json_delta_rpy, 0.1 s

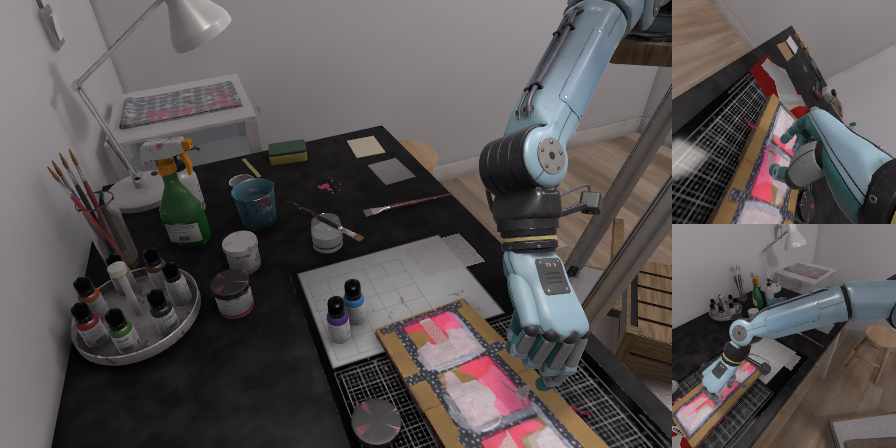R 313 822 80, 15 20 -97, -70 71 3, 22, tips 15 21 124, 15 73 126, 6 43 74, -10 40 65, -22 40 58. Camera 329 1211 555, 41 -69 -59, -89 -46 -8

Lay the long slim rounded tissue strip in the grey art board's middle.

{"arm": {"position": {"x": 1.1, "y": 2.6, "z": -5.6}, "rotation": {"roll": 0.7, "pitch": -1.4, "yaw": 1.4}, "grip": 0.24, "little": {"little_x": 0.1, "little_y": -1.0, "little_z": 0.0}}}
